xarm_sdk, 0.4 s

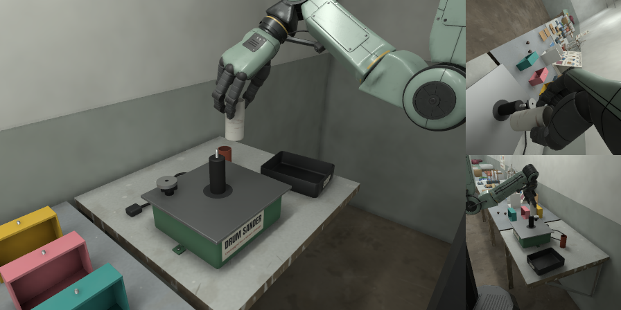R 370 253 199, 33 20 -92, -51 86 1, 35, tips 19 26 148, 31 81 150, 8 80 149, -13 52 68. Base. Camera -268 475 404, 85 -29 -43, -32 -95 0
arm.set_servo_cartesian([369.7, 253.3, 199.0, 179.5, 22.5, -149.8])
arm.set_gripper_position(255)
arm.move_thumb(19.4, 26.5, 148.4)
arm.move_index(31.2, 80.5, 149.9)
arm.move_middle(7.7, 79.7, 149.4)
arm.move_ring(-13.3, 51.6, 67.9)
base.move(0.0, 0.0, 0.0)

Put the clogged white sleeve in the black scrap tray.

arm.set_servo_cartesian([405.0, 170.6, 157.0, 179.8, 22.4, -161.3])
arm.set_gripper_position(145)
arm.move_thumb(20.6, 45.2, 144.5)
arm.move_index(29.7, 71.2, 146.9)
arm.move_middle(7.4, 71.0, 146.5)
arm.move_ring(-13.3, 51.7, 68.0)
